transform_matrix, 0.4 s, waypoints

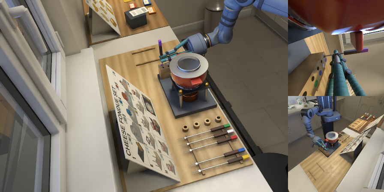R 635 -253 949, 91 40 -15, -8 51 86, 7. Base. Camera 487 617 1662, 20 -65 -73, -98 -16 -13
matrix: -0.418 -0.076 0.905 0.635 0.765 0.509 0.396 -0.253 -0.490 0.858 -0.155 0.949; gripper: 0.007
base: 0.000 0.000 0.000

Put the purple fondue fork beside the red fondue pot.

matrix: -0.425 -0.080 0.902 0.635 0.761 0.508 0.404 -0.252 -0.490 0.858 -0.155 0.948; gripper: 0.023
